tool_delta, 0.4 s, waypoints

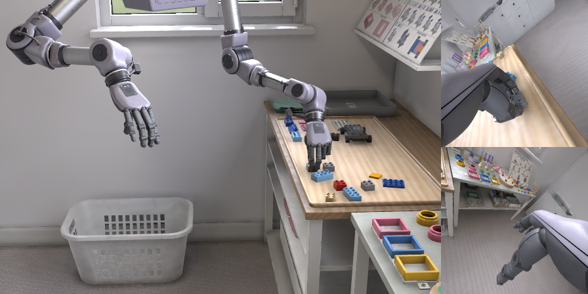R -211 477 1426, 0 100 0, 67 0 -74, 96, tips 15 -12 123, 26 105 124, 5 106 125, -16 106 122, -40 102 103. L 290 704 1785, 0 100 1, -6 -1 100, 25, tips 15 -26 124, 22 -66 125, 5 -66 125, -11 -40 62, -27 -38 56. Base. Camera 732, 0 34 94, 100 1 0

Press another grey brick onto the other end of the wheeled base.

L480530454500500485485t505462483i498521493m500520491r500499496l500500498 B500500500
